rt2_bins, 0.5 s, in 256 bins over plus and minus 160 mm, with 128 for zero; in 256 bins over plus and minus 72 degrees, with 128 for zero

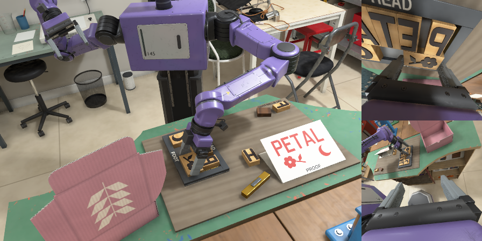R 294 -298 319, 50 55 -67, 58 -79 -22, 94. L 565 140 43, 18 -33 -93, 88 47 0, 88. Base. Camera 1216 276 738, -77 -17 -62, -15 98 -10

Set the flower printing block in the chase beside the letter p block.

0 128 128 128 128 128 128 0 128 128 128 128 128 128 0 128 128 128
